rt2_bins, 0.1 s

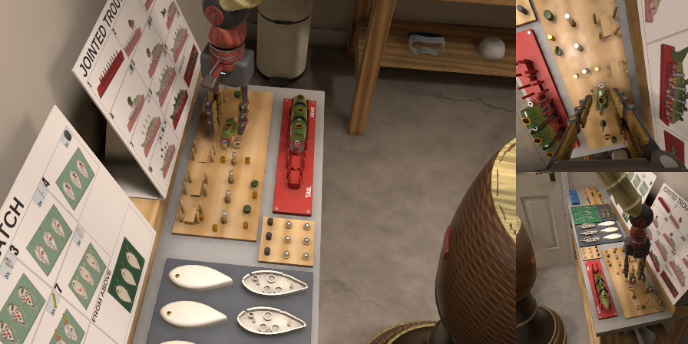R 670 -139 64, 0 0 -100, 100 -2 0, 42. Base. Camera 397 633 852, 17 -63 -76, -96 -28 2

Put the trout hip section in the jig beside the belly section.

0 128 128 126 128 128 128 174 128 128 128
